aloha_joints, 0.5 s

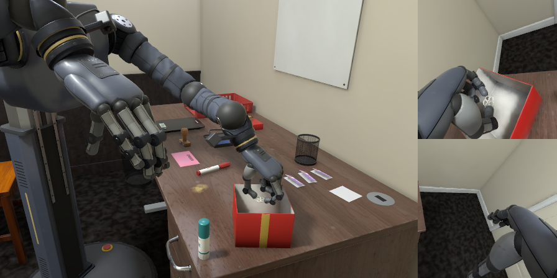R joints 93 72 -81 115 -110 74 -134, 529 -319 329, 0 0 -100, 100 0 0, 96, tips 15 -12 123, 21 106 124, 4 106 125, -13 107 122, -28 104 102. L joints 53 11 -60 73 25 -68 41, 648 10 91, 0 0 -100, -98 21 0, 10, tips 17 -28 106, 18 -62 107, 6 -44 68, -9 -41 61, -21 -40 55. Torso joints 684. Camera 792 -617 503, -39 85 -37, 91 42 1
[0.919, 0.194, -1.043, 1.275, 0.443, -1.178, 0.713, 0.10, 0.017, -0.028, 0.106, 0.018, -0.062, 0.107, 0.006, -0.044, 0.068, -0.009, -0.041, 0.061, -0.021, -0.040, 0.055, 1.625, 1.248, -1.409, 2.009, -1.916, 1.291, -2.346, 1.00, 0.015, -0.012, 0.123, 0.021, 0.106, 0.124, 0.004, 0.106, 0.125, -0.013, 0.107, 0.122, -0.028, 0.104, 0.102, 0.684]

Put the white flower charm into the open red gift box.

[0.831, 0.138, -1.069, 1.083, 0.363, -0.976, 0.711, 0.09, 0.017, -0.028, 0.106, 0.018, -0.060, 0.107, 0.006, -0.044, 0.069, -0.010, -0.041, 0.061, -0.021, -0.040, 0.055, 1.625, 1.248, -1.409, 2.009, -1.916, 1.291, -2.346, 1.00, 0.015, -0.012, 0.123, 0.021, 0.106, 0.124, 0.004, 0.106, 0.125, -0.013, 0.107, 0.122, -0.028, 0.104, 0.102, 0.684]
